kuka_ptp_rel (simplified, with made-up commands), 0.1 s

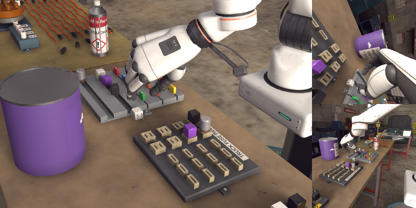R joints -20 6 117 -78 52 40, 617 26 74, 3 -55 -83, 100 -2 4, 19, tips 21 38 177, 22 95 178, 9 62 105, -14 57 94, -31 55 84. Torso joints 372. Base. Camera 1001 733 532, -43 -74 -52, -87 50 2

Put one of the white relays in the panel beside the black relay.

PTP_REL {A1 2.26, A2 -1.26, A3 0.21, A4 5.92, A5 -4.00, A6 -2.62}
GRIP(18.7)
